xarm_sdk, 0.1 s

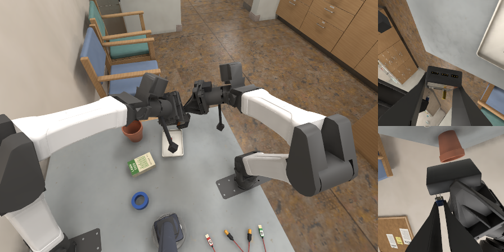R 327 -177 159, 47 83 -30, -85 51 8, 10. L 304 -157 125, 33 -67 -66, 43 73 -53, 39. Camera -90 -27 638, 57 -22 -79, -36 -93 0
right.set_servo_cartesian([327.1, -176.7, 158.6, 164.9, 72.1, -135.4])
right.set_gripper_position(108)
left.set_servo_cartesian([304.4, -156.6, 124.8, -141.2, 31.8, 172.8])
left.set_gripper_position(443)

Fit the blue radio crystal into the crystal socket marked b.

right.set_servo_cartesian([325.5, -175.5, 153.5, 165.4, 70.1, -134.6])
right.set_gripper_position(58)
left.set_gripper_position(330)
